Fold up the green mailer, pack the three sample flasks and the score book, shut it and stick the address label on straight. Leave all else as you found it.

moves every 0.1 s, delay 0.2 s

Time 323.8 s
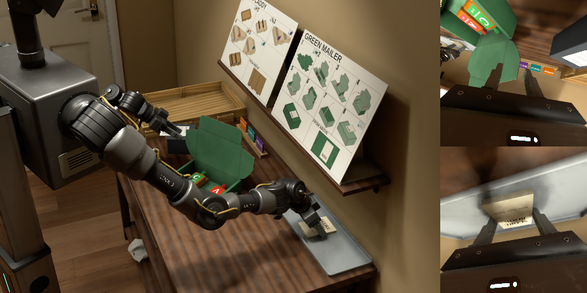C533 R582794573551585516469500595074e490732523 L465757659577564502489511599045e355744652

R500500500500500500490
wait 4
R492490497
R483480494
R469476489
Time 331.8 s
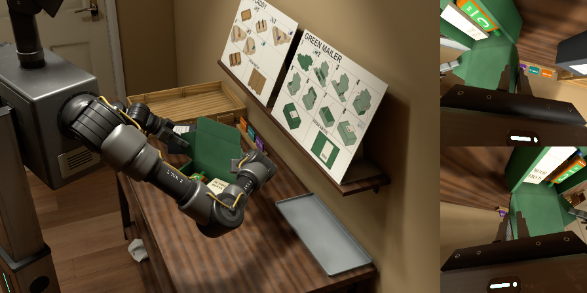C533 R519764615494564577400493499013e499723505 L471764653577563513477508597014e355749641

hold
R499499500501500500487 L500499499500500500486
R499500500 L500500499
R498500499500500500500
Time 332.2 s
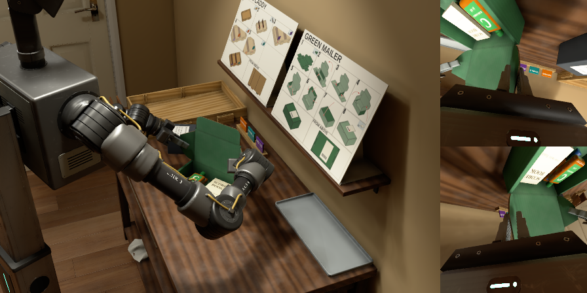C533 R519764615495563577400493499013e499723504 L470764653576563513477508597011e355749641

L500500500
hold
hold
hold
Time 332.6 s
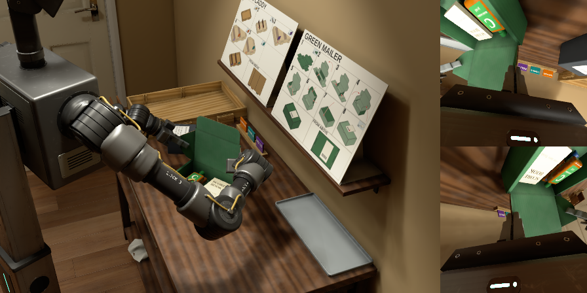C533 R518763615494563578400493498002e499723504 L471763652577563512478508597002e355749641

R501501498499505499500 L498500502501496500500
R497501498499509499500 L497500502501494501500
R493501498499512499500 L495500503501493501500
R488501498499513499500 L493500504501494501500
R485501498500513498500 L491500506502495500500
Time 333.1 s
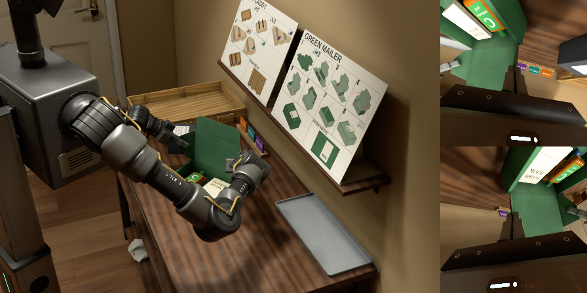C533 R517763615500563578400494505002e496726502 L471763652576563516474507596002e354749640

R482501499500514498500 L490500507502496500500
R481501499500515498500 L489501508502496500500
R479501499501515498500 L488501508502497499500
R478501499501514498500 L488501508502497499500
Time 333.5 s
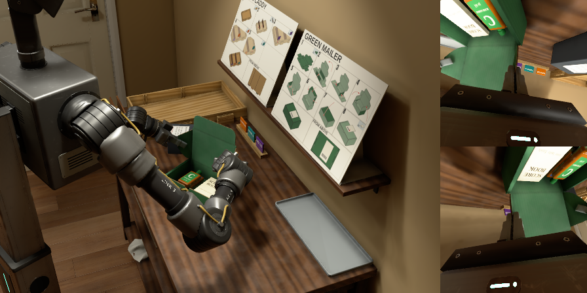C533 R509763615518562576404496526002e488733499 L467763653575562522468505595002e351749641

R477501500501515498500 L488501508502497499500
R478501501502515498500 L489501507502497498500
R479501501502514497500 L489501506503497498500
R481501500503512497500 L490501504503496497500
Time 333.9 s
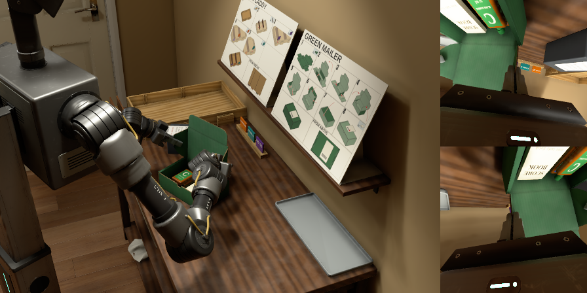C533 R501764615533560572410498543002e473743499 L463764655575560526466503594002e345749643

R483501500503512497500 L492502503503495497500
R487501499503512497500 L495502501503494496500
R489502500504511496500 L496502499503493495500
R491503500506512495500 L497504496504490493500
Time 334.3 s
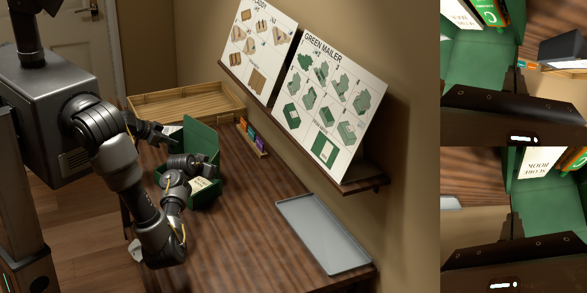C533 R494764615548556567419500558002e456751505 L460764657576556533460500592002e343750642

R492504499507513493500 L497505494505487490500
R492505498508513492500e465507514 L496506492506486489500e507509465
R492506498509512491500e471504510 L496507492506488488500
R493507498510511490500e477502506 L496509493506490487500
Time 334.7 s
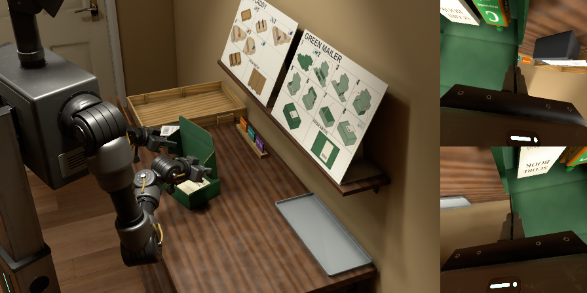C533 R490766614565544562430501572002e440755511 L458765655576544548447498585002e345753630

R493507497511508489500e480501502 L495510493507492486500
R494508497510505488500e488501498 L495511494508495486500
R495509496509502488500 L495511495508498487500
R496508497507500490500 L495511495508500489500
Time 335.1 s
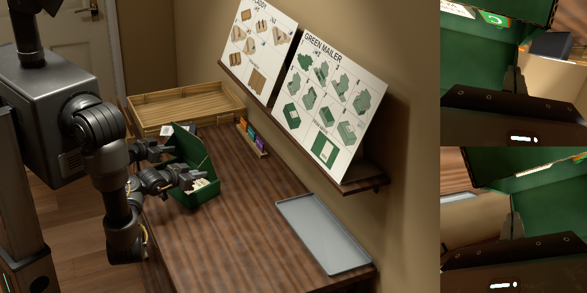C533 R487768613578523558440498580002e433755511 L457768652575523562436501577002e344754622

R496507497506500492500 L496510496506500491500
R498505499503501496500 L497508497503500495500
R499502500
R500501500498500501500
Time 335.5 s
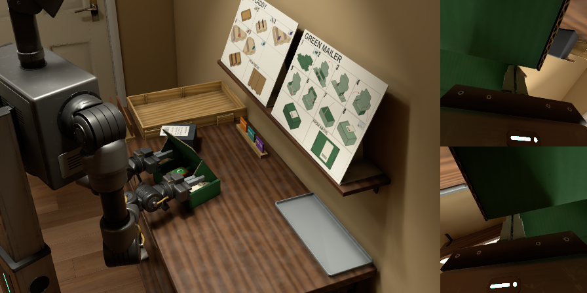C533 R485771612580502560440497580002e431755511 L455770651577502564436501577002e343755619

R500501500
hold
hold
L500502499499500500518
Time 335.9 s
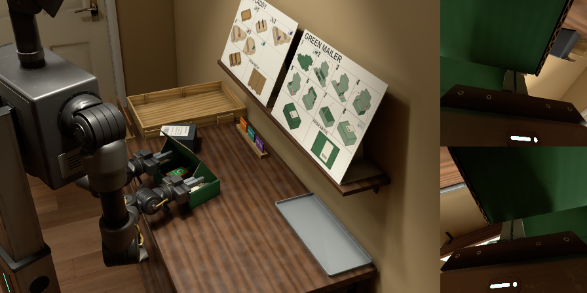C533 R485771612580502560440498580002e432755511 L455770651577502564436501577002e343755619

L498500498
L487499489
L476497480500501500500
L473493485503505504500
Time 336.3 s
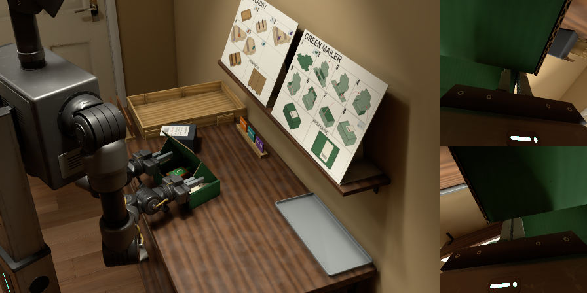C533 R485771612580504560440497580002e431755511 L453770649577503564436501577020e341755619

L477488497505510508500
L484485509506513511500
L489484515506514512500
L492483517507515512500e477481557
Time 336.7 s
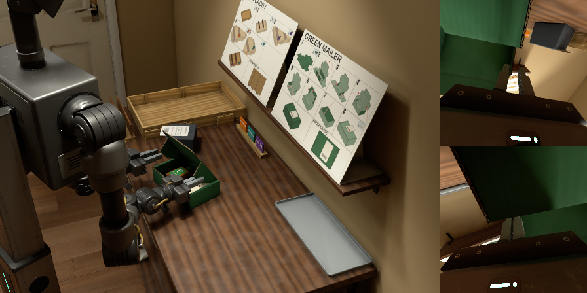C533 R485771612580504560440498580002e431755511 L443766646583508555446491583020e328753627

L492483516507515512500e479477558
L493483516507514512500
L496482515507514512526
L503481512507515512500
